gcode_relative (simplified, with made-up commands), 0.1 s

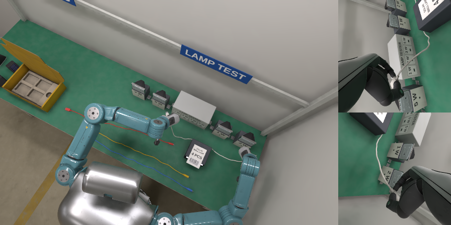R 619 -503 195, 24 -66 -71, 65 65 -39, 1, tips 18 35 107, 18 57 108, 7 45 64. L 617 -27 196, 37 44 -82, -69 72 7, 5, tips 19 -32 106, 19 -60 107, 6 -45 64. Base. Camera 238 -148 1289, 34 11 -93, 45 -89 6

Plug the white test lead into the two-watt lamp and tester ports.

T1 G91 G1 X3.3 Y2.5 Z-3.0 A0.3 B1.5 C3.4 S0.0
T2 G91 G1 X3.1 Y-7.6 Z-3.2 A-0.8 B0.6 C-3.6 S0.0
